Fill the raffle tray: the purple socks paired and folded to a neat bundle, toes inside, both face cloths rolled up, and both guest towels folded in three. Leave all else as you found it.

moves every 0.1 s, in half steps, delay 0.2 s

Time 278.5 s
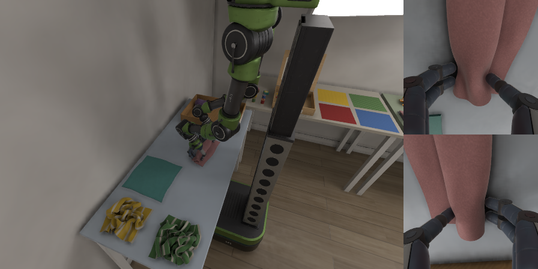C541 R513733503507600497412508546037t500472646i512526647m488527647e569637512 L491733461506600496588493453038t500528646i512473647m488473647e525637418

R509498495t500511496i500491497m500491497 L509500495500500498500t500490496i500508498m500509497
R509500495498500498500t500516493i500487495m500487495 L509500495498500496500t500484494i500513496m500513496
R509500495498500496500t500516494i500487496m500487496 L509500495t500483494i500514496m500514496
R509500495 L507500495
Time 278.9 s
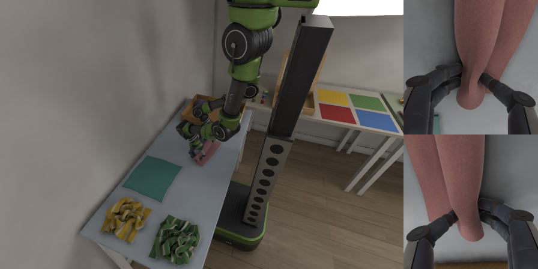C541 R514733502508600496412509546015t500484644i512516645m488516645e570637512 L492733460508600496588491453019t500518644i512481646m488482646e525637417

R509498495502500502500 L509500495502500504500
R513496492505500511500 L513498492505500509500i500509497
R517494492511500523500m500492498 L517494490510500521500
R521494490516500532500 L521494488516500532500
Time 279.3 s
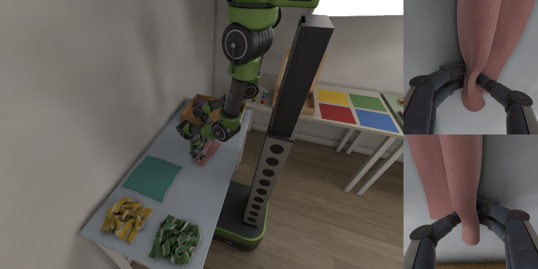C541 R515733501508600496412509546007t500488643i512511644m488513644e572637512 L494733460508600496588491453012t500515643i512485645m488485646e527637416

R521492490520500538500i500493498 L523492487520500538500
R521492490521500540500 L523492487521500542500m500510496
R519492492521500542500t500509497i500493498 L519494490523500542500i500510497
R517494492521500542500t500508498m500493498 L515494492523500542500t500489496
